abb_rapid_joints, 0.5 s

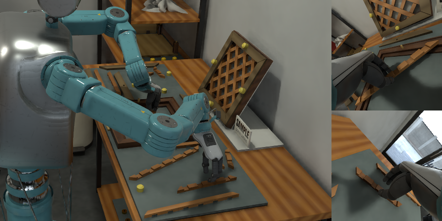R joints 82 52 -83 102 51 -111 135, 508 -373 56, 0 0 -100, 3 -100 0, 26, tips 15 26 124, 21 67 125, 4 67 125. L joints 101 10 -108 105 59 -100 139, 482 53 60, 0 0 -100, -76 -65 0, 11, tips 15 -32 124, 21 -58 126, 4 -59 125. Torso joints 219. Base. Camera -177 -1454 965, 38 79 -48, 92 -39 8
T_ROB_R: MoveAbsJ [82.0,52.1,-83.3,101.7,50.7,-110.9,134.7], vmax, fine, tool0;
T_ROB_R: g_MoveTo 25.9;
T_ROB_R: Set_thumb [15.2,26.4,124.3];
T_ROB_R: Set_index [21.1,67.2,125.5];
T_ROB_R: Set_middle [4.2,67.3,125.4];
T_ROB_L: MoveAbsJ [100.8,9.5,-108.3,105.3,59.1,-100.3,138.8], vmax, fine, tool0;
T_ROB_L: g_MoveTo 11.3;
T_ROB_L: Set_thumb [15.2,-32.2,124.0];
T_ROB_L: Set_index [20.9,-57.9,126.1];
T_ROB_L: Set_middle [4.1,-59.0,125.2];
Set_torso [219.0];
Set_base [0.0,0.0,0.0];

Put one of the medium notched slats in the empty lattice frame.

T_ROB_R: g_MoveTo 25.5;
T_ROB_R: Set_thumb [15.2,26.6,124.3];
T_ROB_R: Set_index [21.0,66.9,125.6];
T_ROB_R: Set_middle [4.2,67.3,125.5];
T_ROB_L: MoveAbsJ [100.2,9.5,-108.8,105.1,58.5,-99.9,138.8], vmax, fine, tool0;
T_ROB_L: g_MoveTo 0.0;
T_ROB_L: Set_thumb [16.5,-44.6,120.2];
T_ROB_L: Set_index [20.3,-48.4,122.9];
T_ROB_L: Set_middle [4.2,-55.2,123.7];
Set_base [0.1,0.0,0.0];
